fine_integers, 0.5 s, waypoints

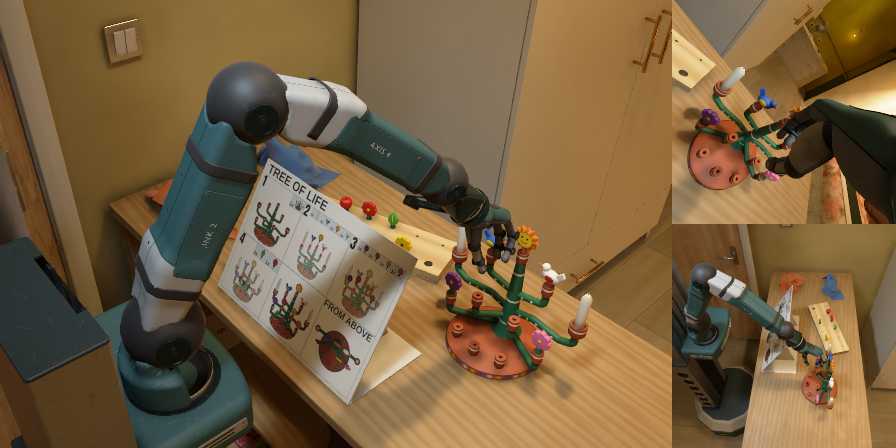R 613 -139 236, 5 -22 -97, 100 2 5, 33, tips 15 23 124, 21 70 125, 4 70 125. Base. Camera -211 -673 1015, 52 60 -60, 76 -65 1
61263,-13888,23551,20728,20956,-1815,3254,1533,2286,12447,2145,7045,12516,390,7034,12496,0,0,0

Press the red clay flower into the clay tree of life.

65920,6277,22711,19022,24022,-1174,3250,1556,2287,12364,2147,7036,12517,387,7026,12500,-1,0,1
